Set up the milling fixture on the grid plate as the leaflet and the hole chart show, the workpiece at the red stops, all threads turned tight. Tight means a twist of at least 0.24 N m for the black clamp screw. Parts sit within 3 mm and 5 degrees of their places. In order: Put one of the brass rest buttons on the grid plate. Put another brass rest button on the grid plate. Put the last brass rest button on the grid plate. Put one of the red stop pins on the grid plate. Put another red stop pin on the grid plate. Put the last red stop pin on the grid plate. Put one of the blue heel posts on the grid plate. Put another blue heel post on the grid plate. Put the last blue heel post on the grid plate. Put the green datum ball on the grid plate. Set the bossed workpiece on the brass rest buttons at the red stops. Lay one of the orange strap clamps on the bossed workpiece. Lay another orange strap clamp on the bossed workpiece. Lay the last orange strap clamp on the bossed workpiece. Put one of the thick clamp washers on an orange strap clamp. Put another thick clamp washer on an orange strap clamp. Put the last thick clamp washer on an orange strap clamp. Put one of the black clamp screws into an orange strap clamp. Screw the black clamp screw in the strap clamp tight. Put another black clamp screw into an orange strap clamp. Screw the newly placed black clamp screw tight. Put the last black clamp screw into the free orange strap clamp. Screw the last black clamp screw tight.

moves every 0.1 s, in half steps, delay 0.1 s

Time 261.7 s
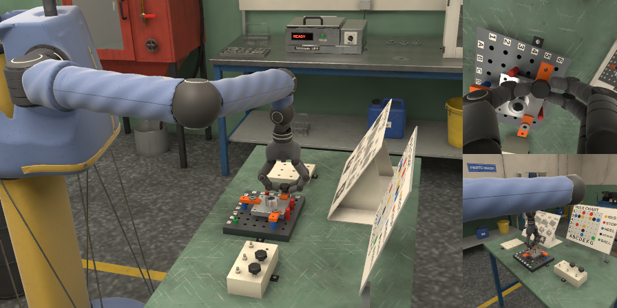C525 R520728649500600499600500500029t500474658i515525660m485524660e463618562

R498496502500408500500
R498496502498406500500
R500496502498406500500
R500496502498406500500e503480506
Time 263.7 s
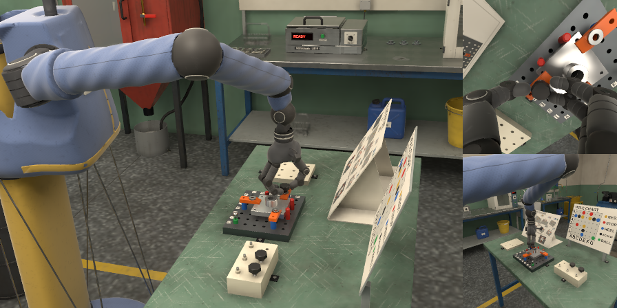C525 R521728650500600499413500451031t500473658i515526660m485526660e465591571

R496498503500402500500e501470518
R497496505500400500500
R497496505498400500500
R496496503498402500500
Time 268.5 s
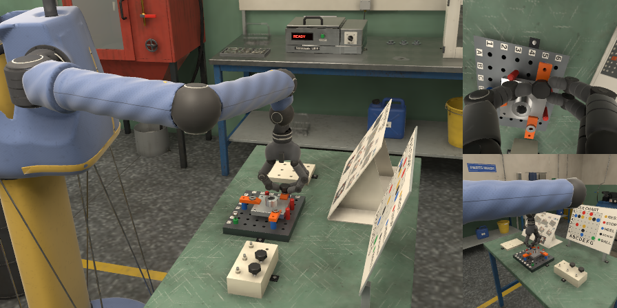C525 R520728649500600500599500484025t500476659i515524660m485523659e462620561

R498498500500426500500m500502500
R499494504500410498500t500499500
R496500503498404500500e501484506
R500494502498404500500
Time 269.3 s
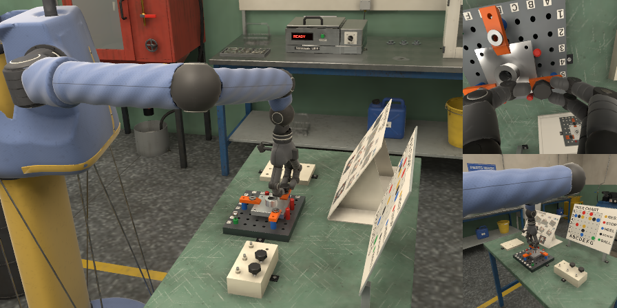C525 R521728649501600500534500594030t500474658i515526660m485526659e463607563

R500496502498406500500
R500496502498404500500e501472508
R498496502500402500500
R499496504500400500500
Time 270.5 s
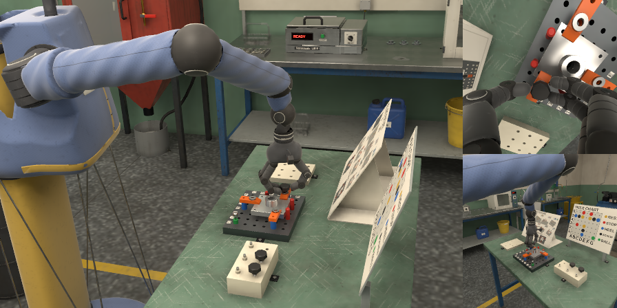C525 R521728649500600499402500479031t500473658i515526660m485526659e465588572

R497498505500400500500
R497496505500402498500
R496496503498402498500e502470524
R498496502498400500500
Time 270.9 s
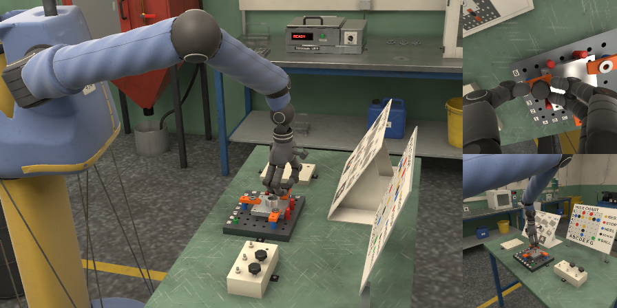C525 R521728650501600500444500417031t500473658i515526660m485526659e465581576

R497496505498402500500e503470528
R496498503500402500500
R496496503500402500500e501468530
R496498501498414500500t500505500i500495500m500496500e501484518
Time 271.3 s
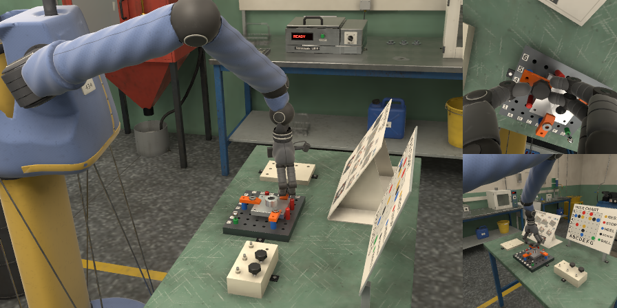C525 R521728650501600500524500403031t500473658i515526660m485526659e465571584

R498496500498434500500e502516489
R498498500500460500500i500495500m500496500e502532475
R498498500500484500500t500498500i500501500m500496501
Rt500500499i500500499m500500501
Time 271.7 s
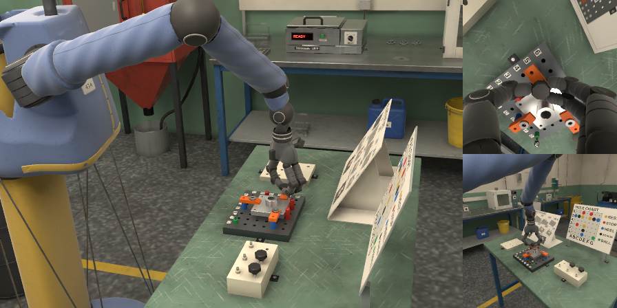C525 R520728650501600500555499416024t500476659i515522660m485522660e465573582

R498496502500500500500t500503498i500498499m500499499
Rt500506497i500495498m500498498
Rm500497498
R498498502500522500500t500508496i500493497m500494497e502538475
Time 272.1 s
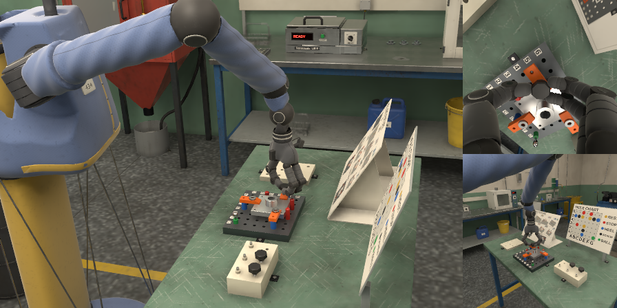C525 R520728650501600500555499417023t500476658i515522659m485521659e465574582

R500498502500562500500t500512494i500490496m500491496e503564459
R500498500500590500500
R500498502500598500500t500513494i500489496m500491496
R500498502500598500500
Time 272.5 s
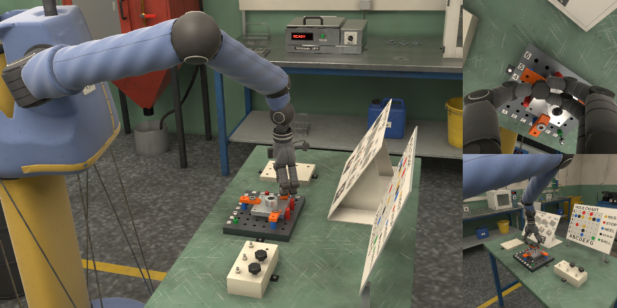C525 R521728650501600499510499400021t500477657i515520659m485519659e465582576

R500498500502600500500m500491496e501540482
R500498500502600500500
R500498500500598500500
R500498500500598500500e502538488
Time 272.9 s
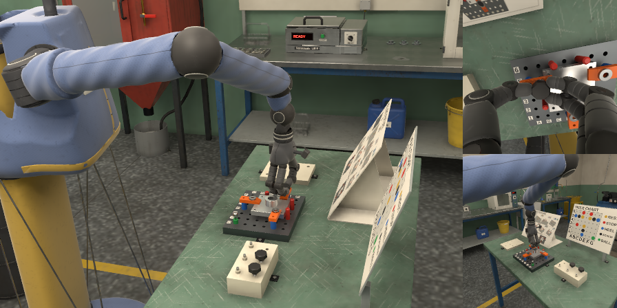C525 R521728650500600500439500421020t500477658i515520659m485520659e464590571

R500498500500594500500
R500498498500590500500e498522488
R500498498502588500500e499512494
R498498498502592500500
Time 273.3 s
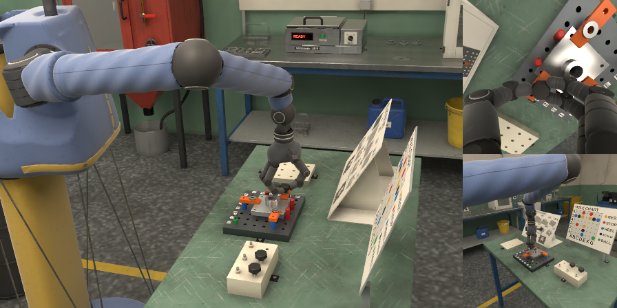C525 R521728650500600500402500480020t500477658i515520659m485520659e464596569

R498498498500596500500
R498498498500598500500e498534486
R498498498500600500500
R498498498500598500500e498530490
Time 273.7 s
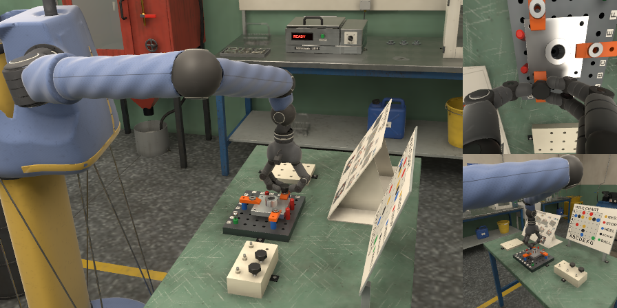C525 R521728649500600500413500550020t500478658i515520659m485520659e464601566

R496498499500598498500
R496498499500598498500
R496500499502598500500e496528488
R496500499502588500500e500512498
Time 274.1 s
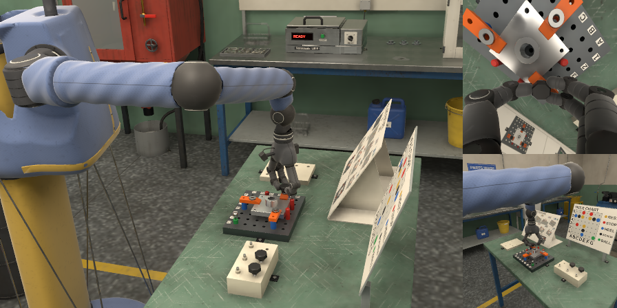C525 R521728649500600500470500596020t500478658i515520659m485520659e463608564

R496498501500568500500e501480504
R498498500500552500500e501470508
R498498500500546500500e502468510
R498498500500546500500e501474508
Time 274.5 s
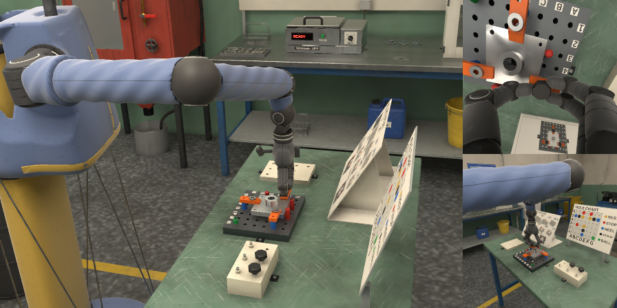C525 R521728649500600500519500598020t500478658i515520659m485520659e463605564

R498498500500546500500
R498498500500546500500
R498498500500546500500e499510496
R498498500500546500500
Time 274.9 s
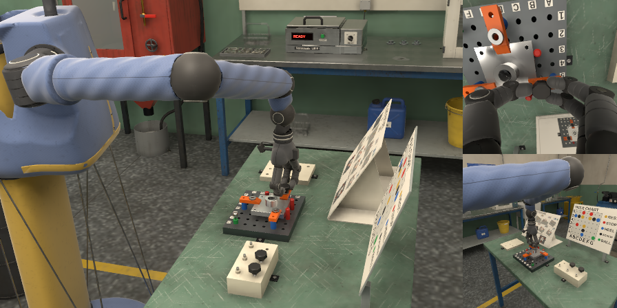C525 R520728649500600500552500586020t500478658i515520659m485520659e463603565

R498498500500546500500
R498498500500540500500e500494502
R498498500500528500500t500511495m500489495e504480512
R498498500498520498500
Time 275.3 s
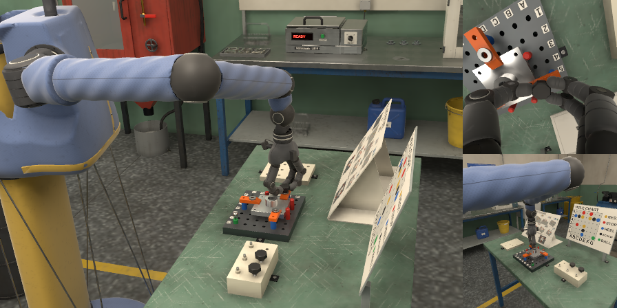C525 R520728649500600500575500566020t500478658i515520659m485520659e463603565

R498498500500518500500e500500500
R498498502500500500500
hold
hold
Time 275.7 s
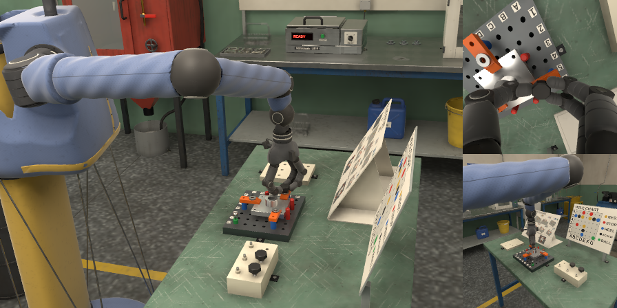C525 R520728649501600500578500562020t500478658i515520659m485520659e464601566

hold
R498498500
Ri500490496
Rt500505498i500495498m500495498
Rt500499500i500499500m500499500
Rt500498500i500501500m500501500
Rt500497500i500503500m500503500
Rt500497500i500504500m500504500
Rt500494500i500506500m500506500
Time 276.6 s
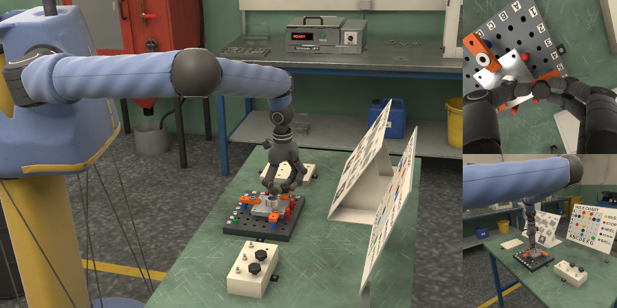C525 R520728649501600500578500562027t500474658i515524660m485523660e464601566

Rt500496500i500506500m500505500
Ri500505500
Ri500501500
hold
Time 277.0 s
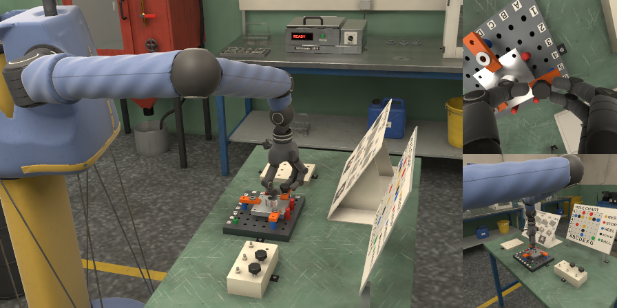C525 R520728649500600500578500562037t500470658i515530660m485528660e464601566

hold
R498496502
R498488502
R498478502
R498468500
R495460497500502500500t500499500m500501500
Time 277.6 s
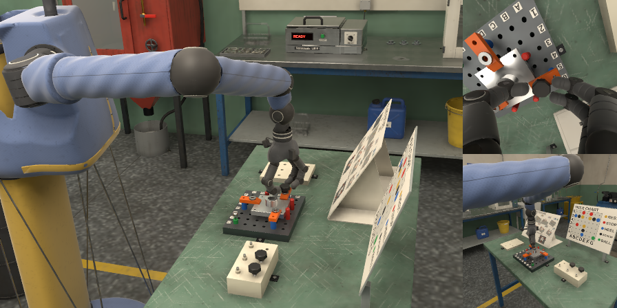C525 R520726649501600500578500562036t500470658i515529660m485528660e463599566

R490462473500506500500t500498500i500502500m500502500
R482472440500510500500
R476484413500514500500
R472492401500518500500e447502425
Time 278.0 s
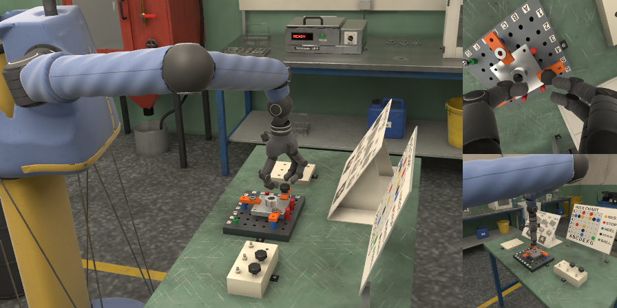C525 R518719642501600500581500559039t500469658i515530660m485530660e458596559

R470498402498520502500e446500428
R470498404498520502500e444502432
R472498403498520500500e440508431
R472496403498520500500e438510433
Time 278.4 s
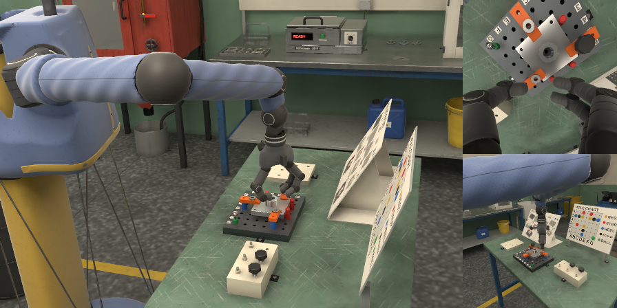C525 R513719620500600500588500547040t500468658i515531660m485530660e446596542

R472496401500522502500e437508437
R472496401500522502500e436506442
R470496402498520500500e434508444
R470498400498520500500e435510448
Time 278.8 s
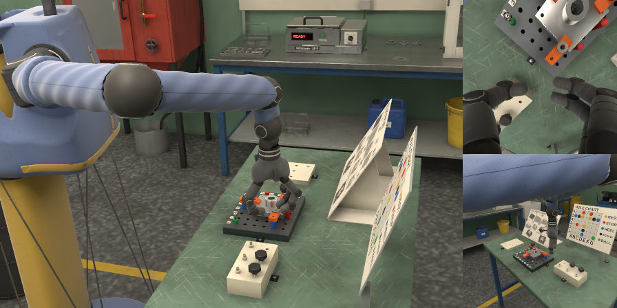C525 R507718598500600500595500532040t500468658i515531660m485530660e432597528

R470498402498520500500
R472496401498520500500
R473502409500516500500
R476510417500514500500e450512470
